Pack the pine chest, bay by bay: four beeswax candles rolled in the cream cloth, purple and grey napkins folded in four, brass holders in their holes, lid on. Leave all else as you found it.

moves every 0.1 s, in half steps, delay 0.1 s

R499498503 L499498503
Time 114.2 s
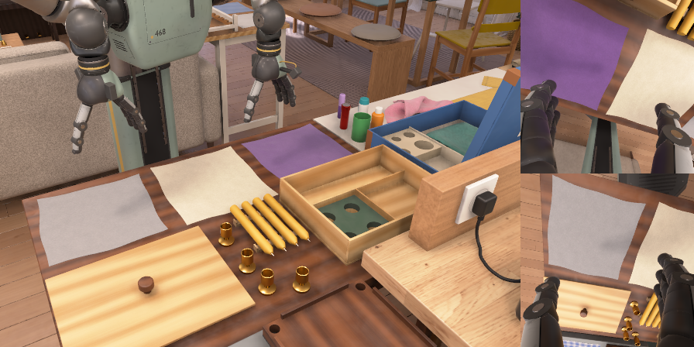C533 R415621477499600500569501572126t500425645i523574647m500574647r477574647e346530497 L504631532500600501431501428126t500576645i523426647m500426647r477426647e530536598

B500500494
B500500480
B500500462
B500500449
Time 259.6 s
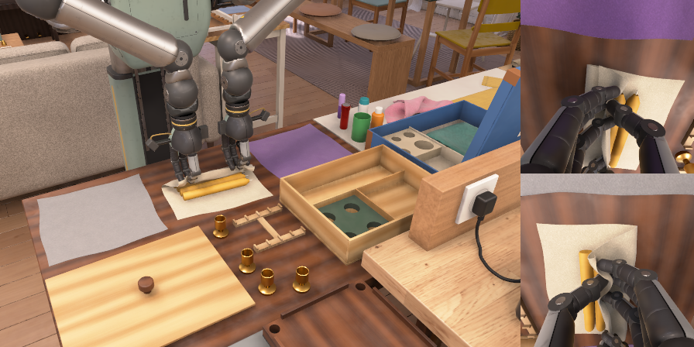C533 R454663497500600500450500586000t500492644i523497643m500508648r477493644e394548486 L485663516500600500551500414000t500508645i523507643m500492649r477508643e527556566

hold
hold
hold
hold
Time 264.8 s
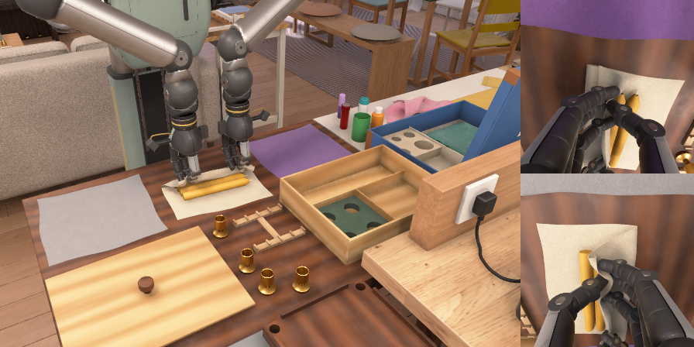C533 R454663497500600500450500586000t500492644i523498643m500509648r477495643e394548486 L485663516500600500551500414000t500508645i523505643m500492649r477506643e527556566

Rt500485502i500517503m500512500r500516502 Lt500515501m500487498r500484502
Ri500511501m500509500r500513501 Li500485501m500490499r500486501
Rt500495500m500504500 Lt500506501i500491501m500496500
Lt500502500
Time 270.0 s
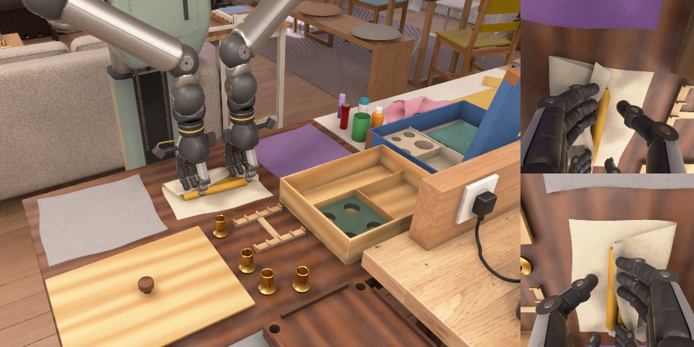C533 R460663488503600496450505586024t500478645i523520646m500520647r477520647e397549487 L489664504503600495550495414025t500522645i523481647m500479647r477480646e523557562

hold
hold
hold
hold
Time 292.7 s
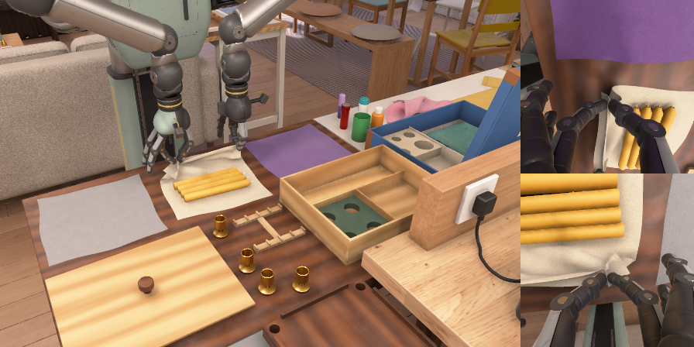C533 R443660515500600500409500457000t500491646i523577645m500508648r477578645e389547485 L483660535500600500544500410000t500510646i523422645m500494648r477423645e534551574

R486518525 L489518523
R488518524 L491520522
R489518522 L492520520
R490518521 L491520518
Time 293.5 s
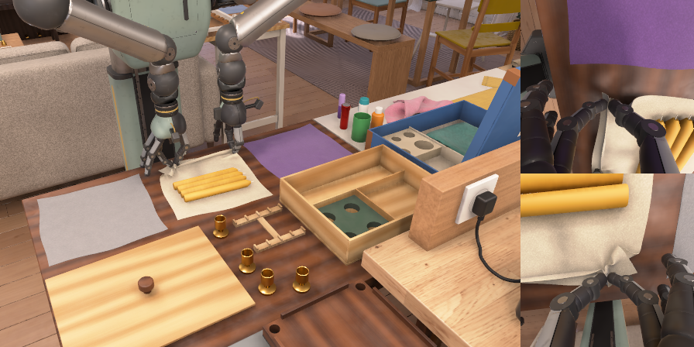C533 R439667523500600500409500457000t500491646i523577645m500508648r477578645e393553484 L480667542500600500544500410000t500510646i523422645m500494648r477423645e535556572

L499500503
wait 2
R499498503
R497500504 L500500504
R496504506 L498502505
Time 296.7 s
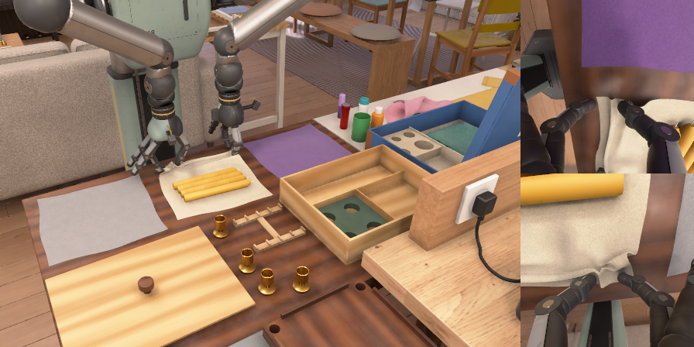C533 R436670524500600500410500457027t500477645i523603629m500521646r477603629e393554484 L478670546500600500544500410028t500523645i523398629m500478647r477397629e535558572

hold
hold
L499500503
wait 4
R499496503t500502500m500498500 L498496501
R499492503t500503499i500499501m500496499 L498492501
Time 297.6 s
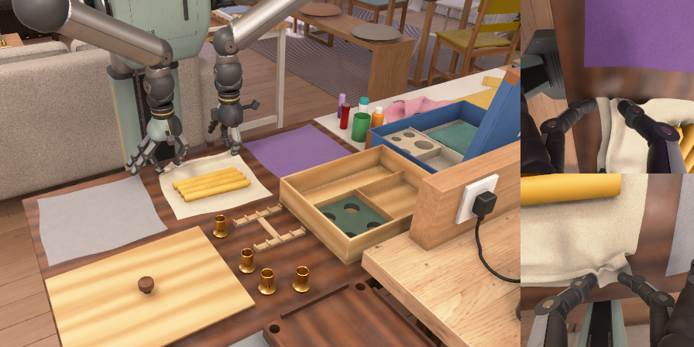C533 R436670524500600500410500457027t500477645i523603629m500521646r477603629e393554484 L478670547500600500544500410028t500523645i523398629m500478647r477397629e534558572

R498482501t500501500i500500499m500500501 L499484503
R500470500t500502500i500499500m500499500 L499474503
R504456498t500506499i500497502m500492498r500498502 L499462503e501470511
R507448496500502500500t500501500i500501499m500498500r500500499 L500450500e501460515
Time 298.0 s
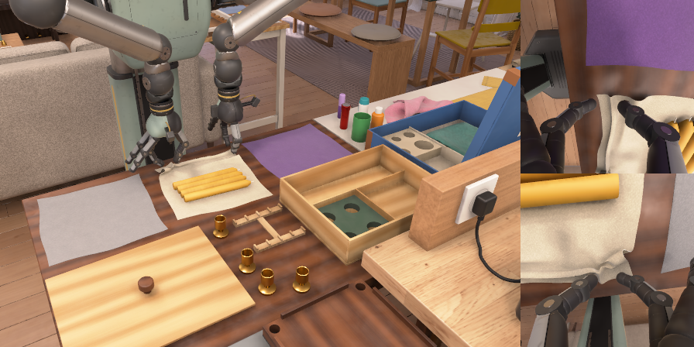C533 R436666524500600500409500458024t500478645i523601630m500520646r477603629e391551484 L478667547500600500544500410028t500523645i523398629m500478647r477397629e535556572

R512460492502510504500i500501500m500501501 L503444496e504460521
R516478487503520505500r500501499 L508444489500502500500e505464522
R520492486502526508500i500501500r500504496 L513460486500510500500e505474518
R520498486503530510500m500501500r500504496 L514478484500520500500
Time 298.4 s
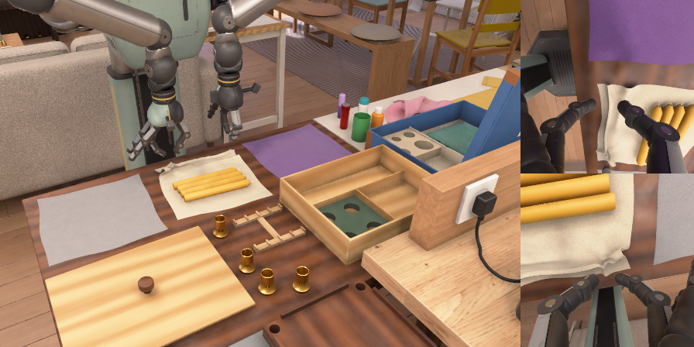C533 R438658522498600501406499465021t500480644i523603629m500518647r477599632e389546486 L479655546500600500543500410028t500523645i523398629m500478647r477397629e535548577

R521500485505532509500 L515490481500526500500
R523500479505532509500i500501499 L516494478500528500500
R523500479503530510500 L519496475500530500500
R524500481503530510500 L522498473500530500500
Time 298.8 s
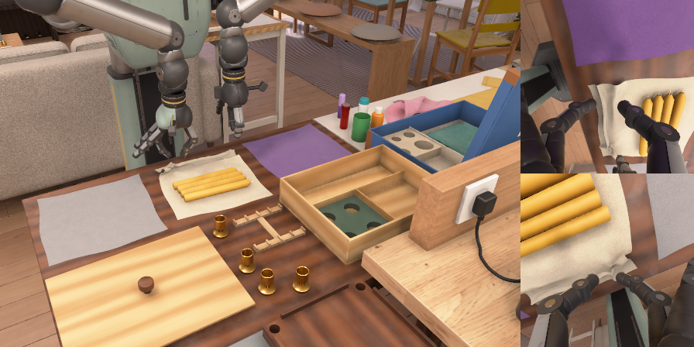C533 R443658518492600505401492487022t500480644i523601630m500519647r477600632e393547486 L482652541500600500527500404028t500523645i523398629m500478647r477397629e536545578

R524500481502530508500 L522498473500528500500
R525500478502530508500 L524498472497530499500
R523502479502530508500e522508504 L521498471497530499500
R524502481503532510500e524508503 L521498471500530500500
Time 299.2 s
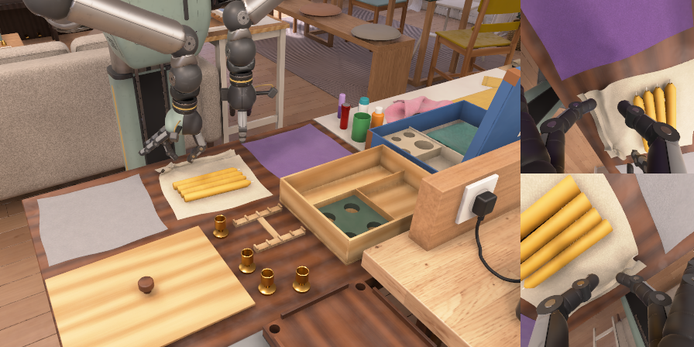C533 R448658514487599509401486508022t500480644i523601630m500519647r477600632e397549487 L487652536500600500507500400028t500523645i523398629m500478647r477397629e536545579

R526500480505532509500e524512503 L521498471500530500500
R525500478504530507500 L523500470499530498500
R522502477502530508500 L523500470499530498500
R523500479502530508500 L522498473500528500500
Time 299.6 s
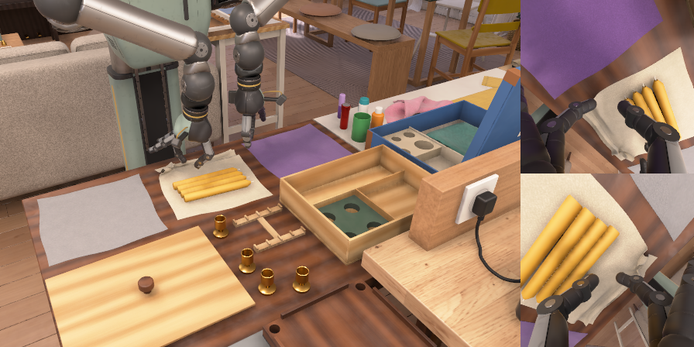C533 R454658509483597517408478533022t500480644i523601630m500519647r477600632e402551487 L492652528500600500481500402028t500523645i523398629m500478647r477397629e535544578

R524500481503530510500 L522496473498528501500e490494494
R523500479503530510500 L521498471498528501500
R523502479502532508500 L523498470499530498500
R523500479502532508500 L522498473499530498500
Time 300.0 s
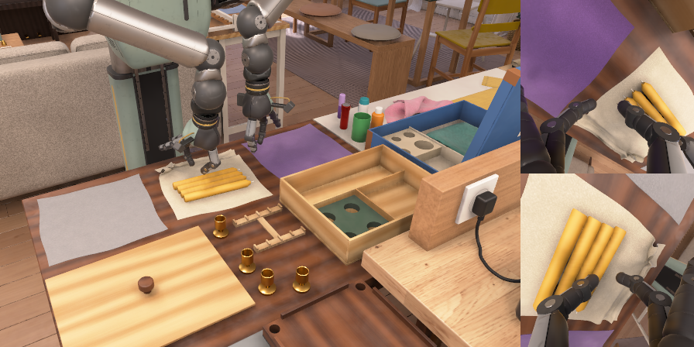C533 R459659504480595523420471552022t500480644i523601630m500519647r477600632e407555488 L498652522500600500460500408028t500523645i523398629m500478647r477397629e533543577

R521500480505530509500 L521498471500530500500
R523500479504530507500 L521498471500530500500
R523502479502530508500 L522498473500530500500
R523502479503530510500 L522498473498528501500
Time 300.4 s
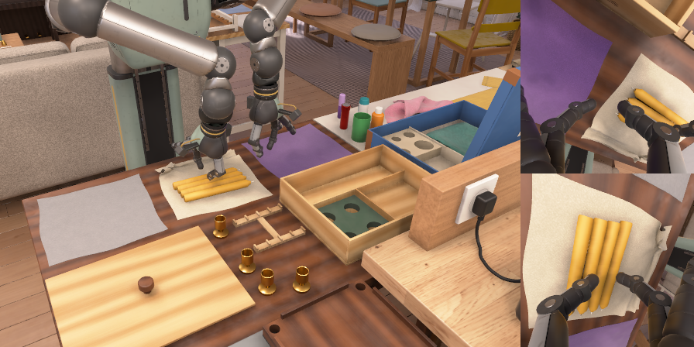C533 R464659500480593530434465567022t500480644i523601630m500519647r477600632e411558489 L502652516500600500442500418028t500523645i523398629m500478647r477397629e530543574

R522500482502530508500e532510515 L520498474497526499500
R519500484501526506500e528502515 L518498478499524498500
R513500486503520505500e528506515 L513498482500518500500e496514488
R511498490502516504500 L510498488500514500500e503520492
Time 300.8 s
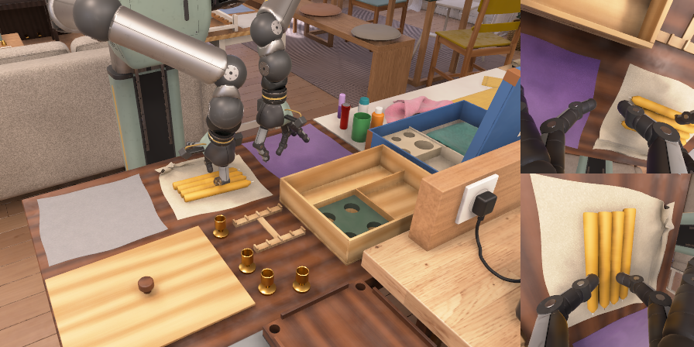C533 R470659495482591536456460580022t500480644i523601630m500519647r477600632e417560492 L508652509500600500425500434028t500523645i523398629m500478647r477397629e528542572

R506500495499510503500 L506500495
L501498497499504498500
R498498501500502500500
L496498502500500500500
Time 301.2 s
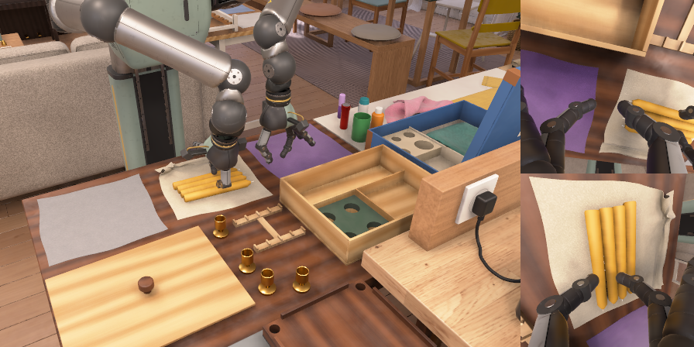C533 R471660493483591538463458583022t500480644i523601630m500519647r477600632e420562493 L509652507500600500420500440028t500523645i523398629m500478647r477397629e528544571

hold
hold
R499500503
R499504503 L499498503
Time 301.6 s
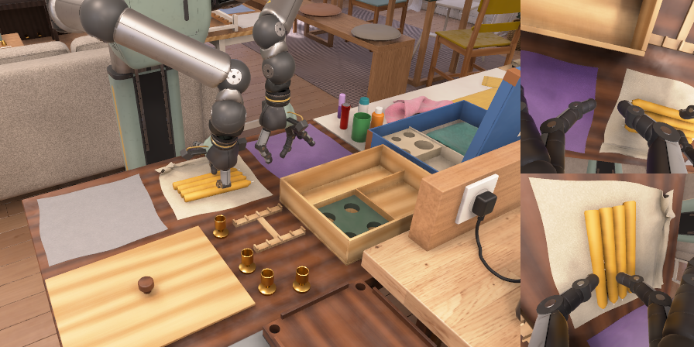C533 R472660493483591539464458583022t500480644i523601630m500519647r477600632e420562493 L509652507500600500420500440028t500523645i523398629m500478647r477397629e528544571

R500510500
R499514498
R499520498
R499526498
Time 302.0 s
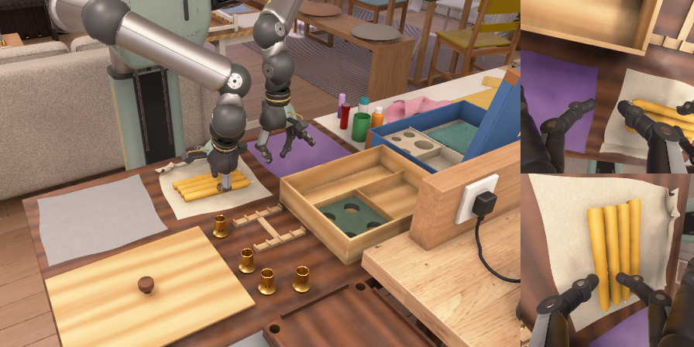C533 R472662493483591539464458583022t500480644i523601630m500519647r477600632e420563493 L509652507500600500420500440028t500523645i523398629m500478647r477397629e528544571

R499524498
R498518501
R498510501
R499504503
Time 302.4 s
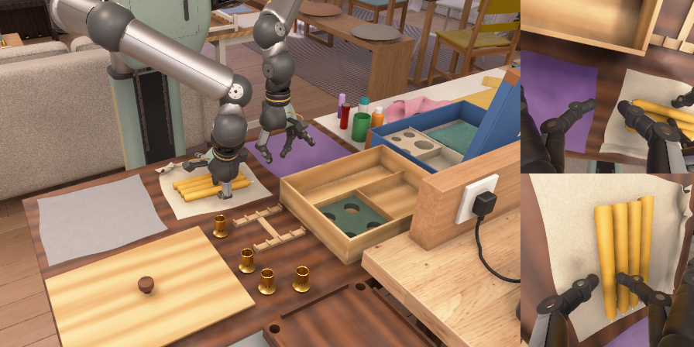C533 R472667492483591539464458583022t500480644i523601630m500519647r477600632e422567494 L509652507500600500420500440028t500523645i523398629m500478647r477397629e528544571

R499500503
hold
Rt500499501
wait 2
Rt500498501
R497500504t500503500i500501499m500496500r500503497
R496498505t500505500m500495500
R496498506t500505500m500495500
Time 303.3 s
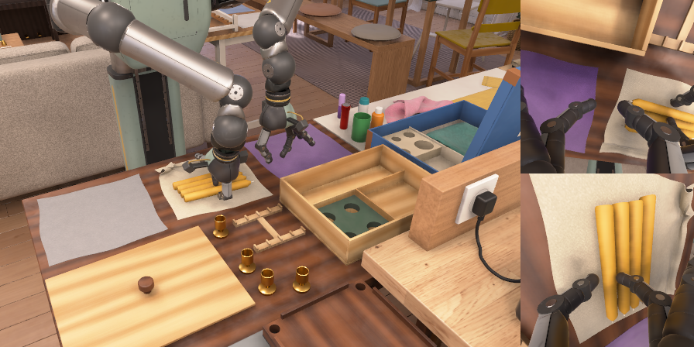C533 R472668492483591538464458583022t500480645i523601630m500519647r477600632e422567494 L509652507500600500420500440028t500523645i523398629m500478647r477397629e528544571

R497498504t500505500m500500499
Rt500505500m500501500
Rt500502499m500496499
Rt500504498i500499500m500490497r500502498
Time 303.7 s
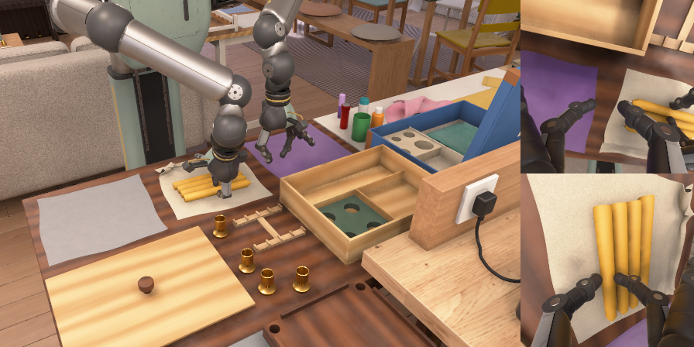C533 R472667492483591539464458583014t500485645i523601631m500517646r477599632e422567493 L509652507500600500420500440028t500523645i523398629m500478647r477397629e528544571

Ri500498502r500499500
Rt500504498i500497503r500498501
Ri500498502m500493498r500499501
hold
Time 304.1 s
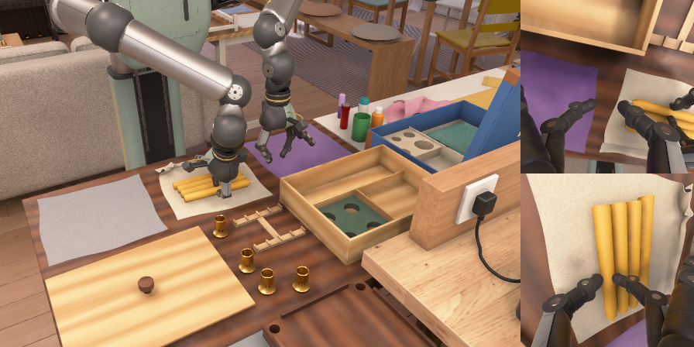C533 R472667492483591539464458583010t500486644i523597634m500514646r477595636e422567493 L509652507500600500420500440028t500523645i523398629m500478647r477397629e528544571

Ri500498501r500501499
hold
hold
Rr500498501
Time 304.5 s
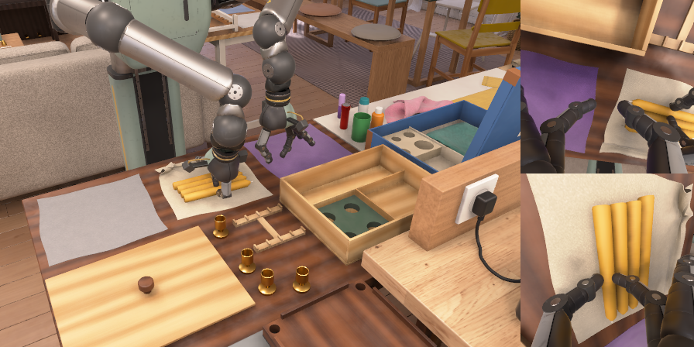C533 R472667492483591539464458583010t500486644i523593637m500514646r477594636e422567494 L509652507500600500420500440028t500523645i523398629m500478647r477397629e528544571

R497496504r500497502
R497492504
R496488502i500504497r500496502
R497486504t500503499r500497502
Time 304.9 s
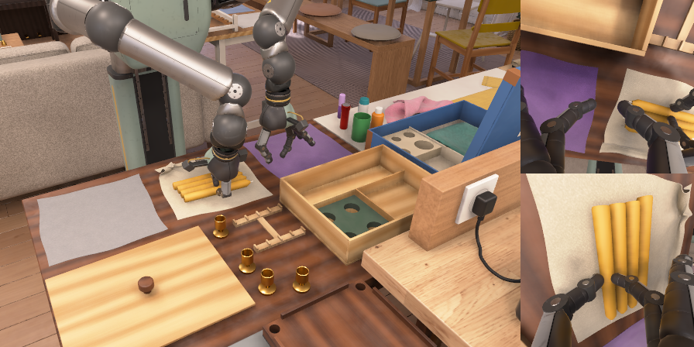C533 R472667492483591539464458583008t500487644i523590639m500513646r477592637e421566493 L509652507500600500420500440028t500523645i523398629m500478647r477397629e528544571

R497484504m500496499
R497482504t500503499i500503498m500495498r500497502
R497484504t500497502i500512490m500504502r500513490
R497488504t500500502m500501503
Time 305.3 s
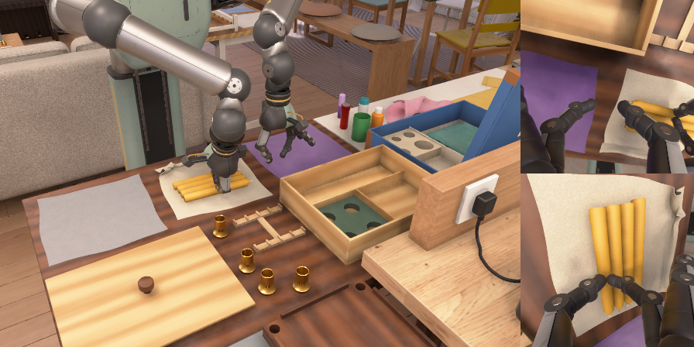C533 R472664493483591539464458583000t500490643i523591639m500506644r477589639e420564493 L509652507500600500420500440028t500523645i523398629m500478647r477397629e528544571

R496492502t500501502i500509492
R498494501t500503501m500497501
R499496503t500504500m500496500
Rt500501500m500498499
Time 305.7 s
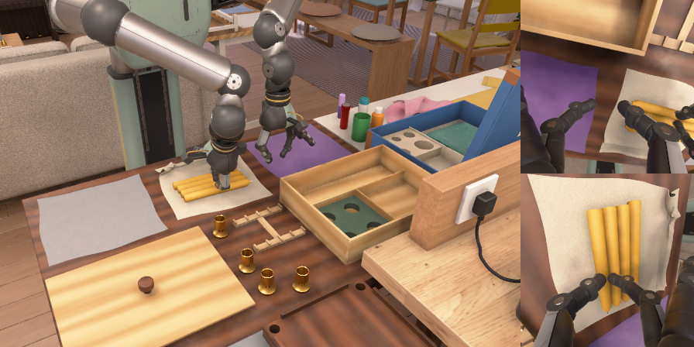C533 R472662493483591539464458583000t500490645i523599633m500508647r477602630e420563493 L509652507500600500420500440028t500523645i523398629m500478647r477397629e528544571

Rt500504498i500503497m500493497r500499501
Rt500507497i500501499m500488495r500495504
Rm500489495r500494505
Rt500499499i500504497m500498498r500497502
Rt500489500m500512500r500502498
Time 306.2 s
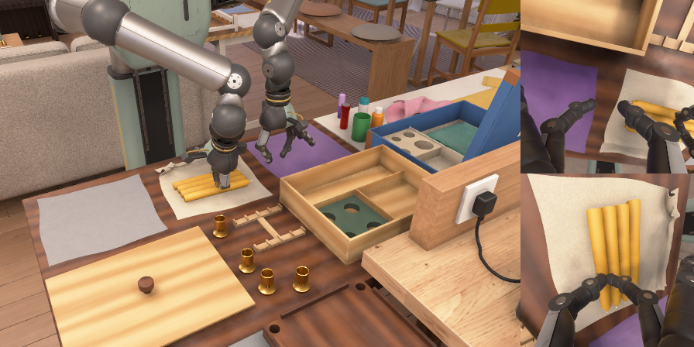C533 R472662493483591539464458583000t500492645i523597634m500505646r477599632e420563493 L509652507500600500420500440028t500523645i523398629m500478647r477397629e528544571

Rt500483500m500519500r500505496
Ri500504496
Ri500504497
hold
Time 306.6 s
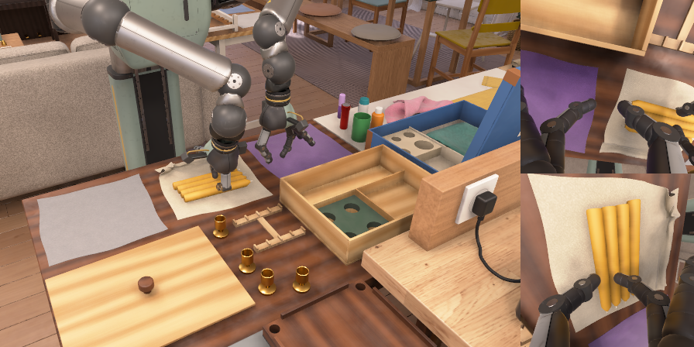C533 R472662493483591539464458583022t500479645i523600632m500519646r477602630e420563493 L509652507500600500420500440028t500523645i523398629m500478647r477397629e528544571

hold
hold
hold
hold
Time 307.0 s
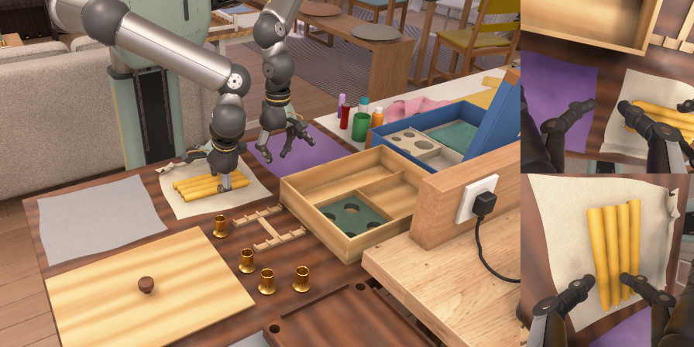C533 R472662493483591539464458583032t500475645i523603629m500524646r477603629e420563493 L509652507500600500420500440028t500523645i523398629m500478647r477397629e528544571

hold
R496498502
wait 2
R499500503497500499500
R499500503496500497500
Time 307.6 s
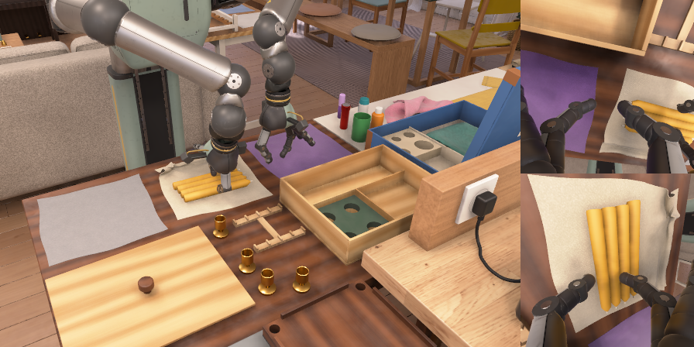C533 R471662493483591538464458583032t500475645i523603629m500524646r477603629e420563493 L509652507500600500420500440028t500523645i523398629m500478647r477397629e528544571

R498504501491498496500
R497508499483498493500
R497512499479498490500
R499512498479498490500
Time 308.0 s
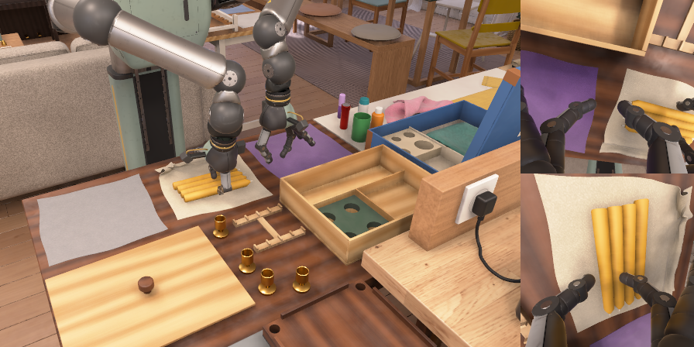C533 R472664492487595530461467586032t500475645i523603629m500524646r477603629e417562491 L509652507500600500420500440028t500523645i523398629m500478647r477397629e528544571

R503512496487498493500
R503510496
R501508497
R500504500
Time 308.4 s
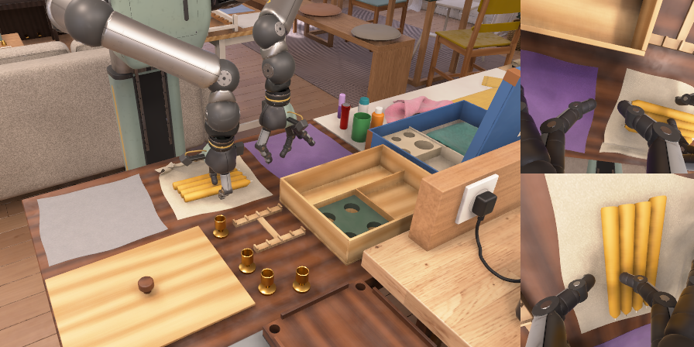C533 R472667491490597522459476588032t500475645i523603629m500524646r477603629e413563489 L509652507500600500420500440028t500523645i523398629m500478647r477397629e528544571

hold
R498498501
R500498500
R501498497
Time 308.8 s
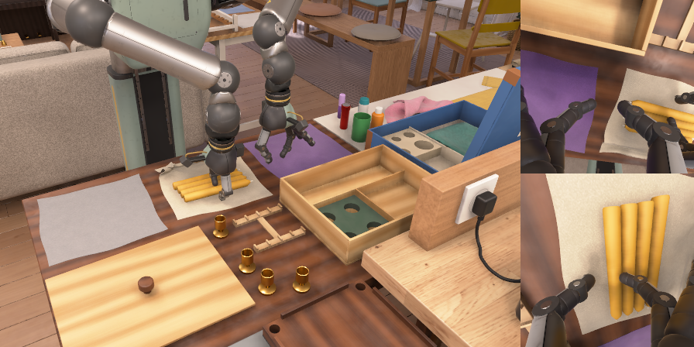C533 R472667491490597522459476588032t500475645i523603629m500524646r477603629e413563489 L509652507500600500420500440028t500523645i523398629m500478647r477397629e528544571

R501498497
R502496495
R503496492
R504496489
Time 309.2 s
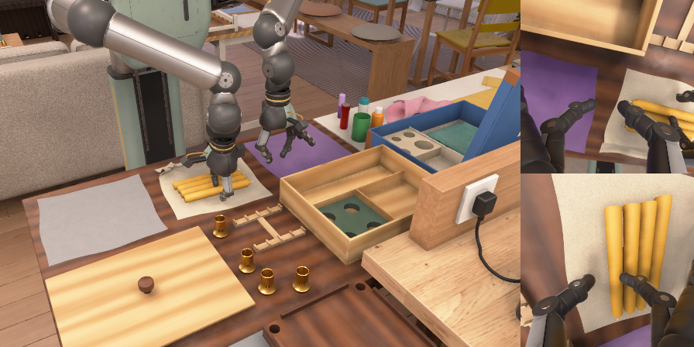C533 R473667489490597522459475588032t500475645i523603629m500524646r477603629e414563490 L509652507500600500420500440028t500523645i523398629m500478647r477397629e528544571

R504498489
R504498489
R504500491
R504500491
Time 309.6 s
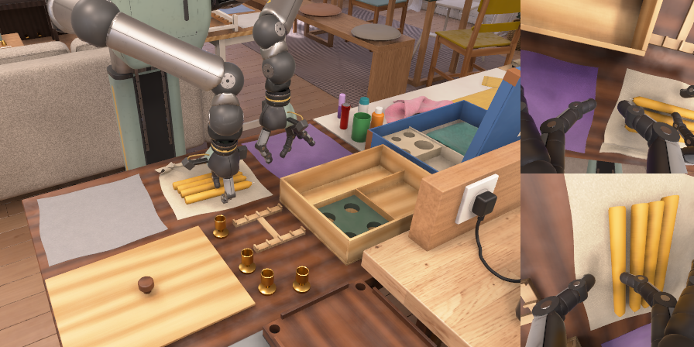C533 R474666487490597523459475588032t500475645i523603629m500525646r477603629e416563491 L509652507500600500420500440028t500523645i523398629m500478647r477397629e528544571

R504500489
R504502489
R503504492m500498501
R502504495
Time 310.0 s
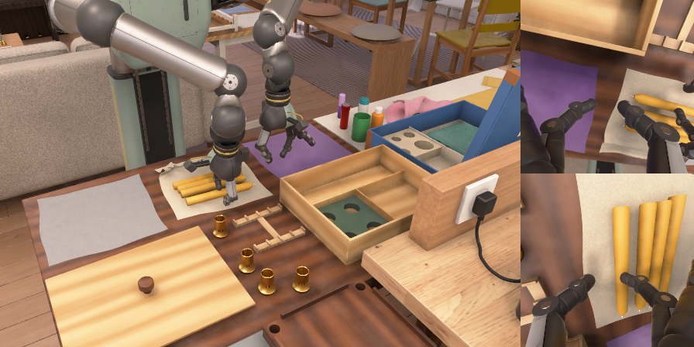C533 R475666484490597523459475588033t500475645i523603629m500525646r477603629e418564492 L509652507500600500420500440028t500523645i523398629m500478647r477397629e528544571

R498504496
R499504498
hold
Rm500502501
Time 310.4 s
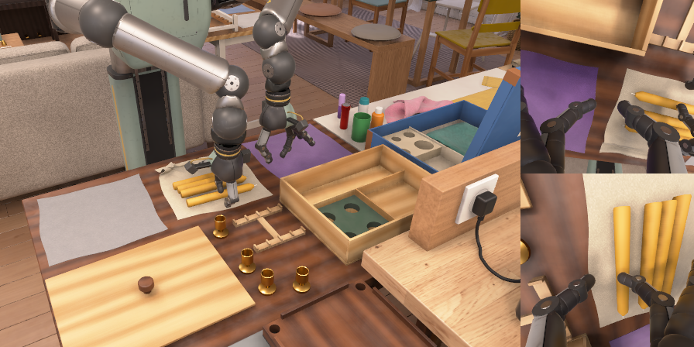C533 R476666483490597523459475588029t500475645i523603629m500521646r477603629e419564492 L509652507500600500420500440028t500523645i523398629m500478647r477397629e528544571

R496500505m500503501
R497496504m500503501
R497492504m500503501
R497490504m500501500
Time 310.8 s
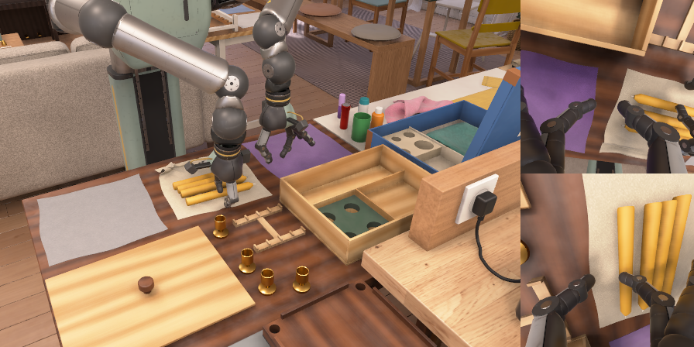C533 R476666483490597523459475588032t500475645i523603629m500524647r477603629e419564492 L509652507500600500420500440028t500523645i523398629m500478647r477397629e528544571

R495490507
R494492510
R495494507
hold
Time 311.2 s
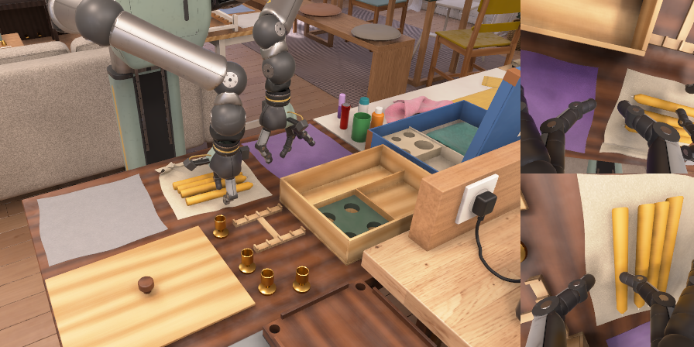C533 R475665484490597522459475588032t500475645i523603629m500524647r477603629e417563492 L509652507500600500420500440028t500523645i523398629m500478647r477397629e528544571

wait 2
Rt500502500m500497499
R497498504i500499501m500494498r500499501
Rt500501501i500499500m500498500r500501500
Rt500501500m500499500
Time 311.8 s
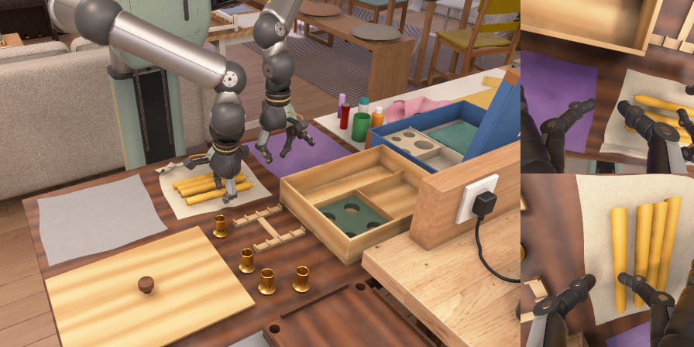C533 R475665484490597522459475588027t500476645i523602629m500521646r477602629e417563492 L509652507500600500420500440028t500523645i523398629m500478647r477397629e528544571

R497498504t500504499i500498501m500495499r500498502
R496498509t500501500i500501499m500501500r500499500
R494498514
R493498517m500503501r500502498
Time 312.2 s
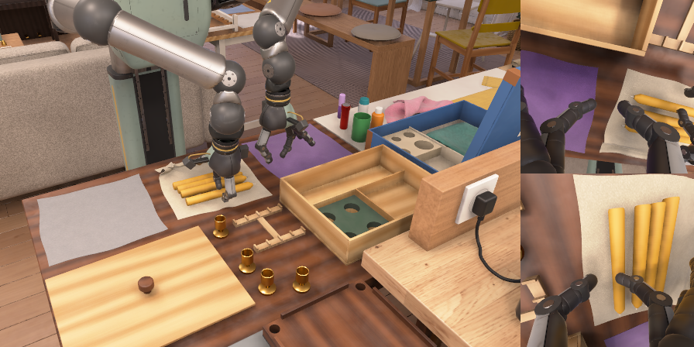C533 R475665485490597522459476588024t500477644i523601630m500519646r477601631e417562491 L509652507500600500420500440028t500523645i523398629m500478647r477397629e528544571

R492500520i500500501r500504496
R490502521r500504496
R491508518i500501500
R496512511r500504496
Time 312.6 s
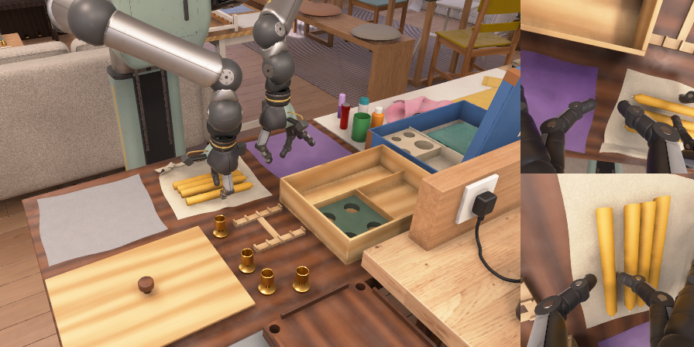C533 R473665489490597522459476588027t500477645i523603629m500522647r477600632e414562490 L509652507500600500420500440028t500523645i523398629m500478647r477397629e528544571

R498514505r500504496
R497512504
R497508504
R499504503
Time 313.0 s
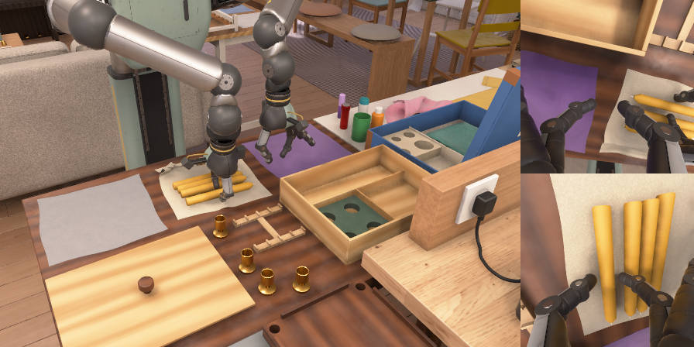C533 R473668490490597522459475588027t500477645i523602630m500522647r477599632e414564490 L509652507500600500420500440028t500523645i523398629m500478647r477397629e528544571

hold
hold
R497502504t500501500i500501499m500498500r500503497
R496500505500500500500t500504500m500495500
Rm500495500
